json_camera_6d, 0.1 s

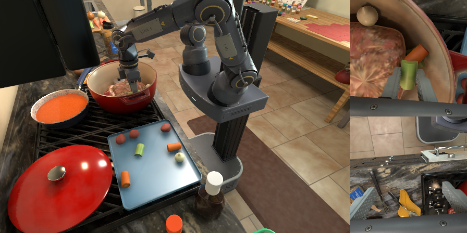R -148 -562 1008, 0 73 68, 40 62 -67, 110. L -168 -102 817, 0 74 68, 40 62 -68, 25. Base. Camera 575, 0 -73 -68
{"right": {"position": [-0.148, -0.562, 1.008], "rotation": [0.918, -0.274, 0.288, 0.397, 0.625, -0.672], "gripper": 0.110}, "left": {"position": [-0.168, -0.102, 0.817], "rotation": [0.918, -0.272, 0.288, 0.396, 0.621, -0.677], "gripper": 0.025}, "base": [0.000, 0.000, 0.000]}

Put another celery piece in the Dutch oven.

{"right": {"position": [-0.148, -0.562, 1.008], "rotation": [0.918, -0.273, 0.288, 0.397, 0.626, -0.671], "gripper": 0.110}, "left": {"position": [-0.168, -0.102, 0.816], "rotation": [0.918, -0.271, 0.289, 0.396, 0.621, -0.676], "gripper": 0.021}, "base": [0.000, 0.000, 0.000]}
